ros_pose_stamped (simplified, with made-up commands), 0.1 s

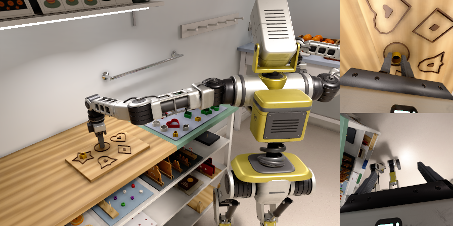R 336 -224 201, 0 0 -100, 0 -100 0, 110. L 123 711 38, 0 -1 -100, -92 -38 0, 24. Base. Camera -902 410 722, 88 -2 -47, -3 -100 -3
right_pose: {position: {x: 0.3363, y: -0.2237, z: 0.2011}, orientation: {x: -1.000, y: 0.001, z: 0.000, w: 0.000}}
right_gripper: {position: 0.1100}
left_pose: {position: {x: 0.1232, y: 0.7110, z: 0.0383}, orientation: {x: 0.831, y: -0.556, z: 0.001, w: 0.003}}
left_gripper: {position: 0.0242}
base: {forward: 0.0000, left: 0.0000, turn_left: 0.000}

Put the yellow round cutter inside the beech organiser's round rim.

left_pose: {position: {x: 0.1232, y: 0.7110, z: 0.0343}, orientation: {x: 0.831, y: -0.556, z: 0.002, w: 0.002}}
left_gripper: {position: 0.0183}
base: {forward: -0.0001, left: 0.0000, turn_left: 0.000}
